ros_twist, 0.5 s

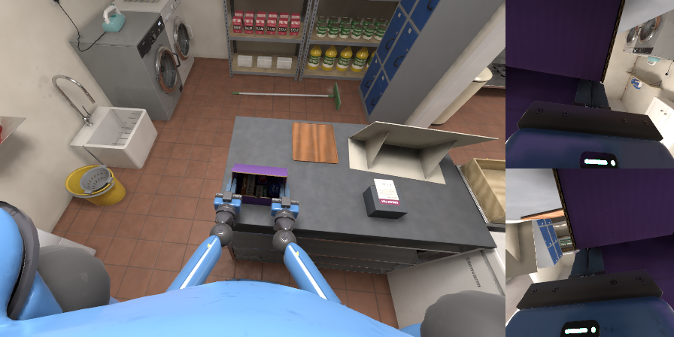R 506 -77 102, 98 0 -17, 0 100 0, 6. L 507 129 102, 98 0 -18, 0 100 0, 6. Base. Camera 100 7 837, 55 6 -83, 10 -99 0

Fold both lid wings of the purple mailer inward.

right_twist: {linear: {x: -0.001, y: 0.000, z: 0.001}, angular: {x: 0.00, y: 0.00, z: 0.00}}
right_gripper: {position: 0.000}
left_twist: {linear: {x: 0.000, y: 0.000, z: 0.001}, angular: {x: 0.00, y: 0.00, z: 0.00}}
left_gripper: {position: 0.020}
cmd_vel: {linear: {x: 0.000, y: 0.000}, angular: {z: 0.000}}
